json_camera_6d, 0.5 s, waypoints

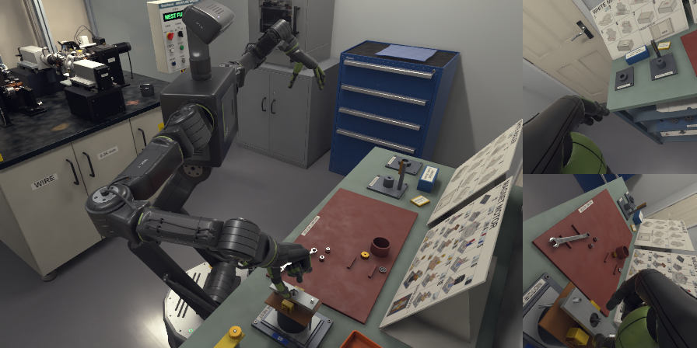R 70 243 805, 31 89 34, 57 -46 68, 21, tips 15 22 124, 15 71 125, 7 43 68, -10 42 59, -22 41 53. L 171 -338 1412, 1 85 53, -99 -7 13, 96, tips 15 12 123, 21 -106 124, 4 -106 125, -13 -107 122, -28 -104 102. Base. Camera 775, -1 -85 -53
{"right": {"position": [0.070, 0.243, 0.805], "rotation": [-0.762, 0.022, 0.647, 0.567, -0.459, 0.684], "gripper": 0.021, "thumb": [0.015, 0.022, 0.124], "index": [0.015, 0.071, 0.125], "middle": [0.007, 0.043, 0.068], "ring": [-0.010, 0.042, 0.059], "little": [-0.022, 0.041, 0.053]}, "left": {"position": [0.171, -0.338, 1.412], "rotation": [-0.149, 0.529, -0.835, -0.989, -0.071, 0.132], "gripper": 0.096, "thumb": [0.015, 0.012, 0.123], "index": [0.021, -0.106, 0.124], "middle": [0.004, -0.106, 0.125], "ring": [-0.013, -0.107, 0.122], "little": [-0.028, -0.104, 0.102]}, "base": [0.000, 0.000, 0.000]}

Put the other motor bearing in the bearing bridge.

{"right": {"position": [0.070, 0.236, 0.801], "rotation": [-0.762, 0.021, 0.647, 0.567, -0.459, 0.684], "gripper": 0.023, "thumb": [0.015, 0.019, 0.125], "index": [0.015, 0.075, 0.126], "middle": [0.007, 0.044, 0.073], "ring": [-0.010, 0.041, 0.065], "little": [-0.021, 0.039, 0.058]}, "left": {"position": [0.171, -0.338, 1.412], "rotation": [-0.149, 0.529, -0.835, -0.989, -0.071, 0.131], "gripper": 0.096, "thumb": [0.015, 0.012, 0.123], "index": [0.021, -0.106, 0.124], "middle": [0.004, -0.106, 0.125], "ring": [-0.013, -0.107, 0.122], "little": [-0.028, -0.104, 0.102]}, "base": [0.000, 0.000, 0.000]}
